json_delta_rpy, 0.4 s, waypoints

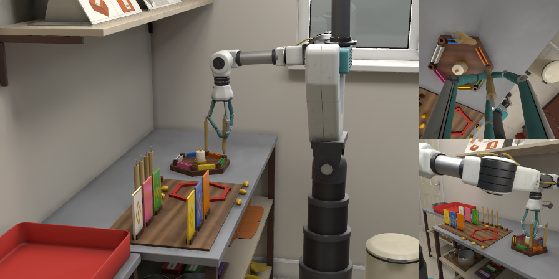R 472 -538 122, -3 -1 -100, -100 -9 4, 11, tips 0 -11 200, 11 6 200, -11 6 201. Base. Camera -195 1854 793, 28 -92 -27, -96 -29 -1

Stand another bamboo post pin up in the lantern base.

{"arm": {"position": {"x": -0.2, "y": 1.1, "z": -8.1}, "rotation": {"roll": -0.1, "pitch": 0.2, "yaw": 0.0}, "grip": 0.00, "thumb": {"thumb_x": 0.0, "thumb_y": 7.6, "thumb_z": -2.6}, "index": {"index_x": -7.9, "index_y": -6.8, "index_z": -3.0}, "middle": {"middle_x": 7.0, "middle_y": -5.5, "middle_z": -2.9}}, "base": {"forward": 0.1, "left": -0.2, "turn_left": 0.0}}
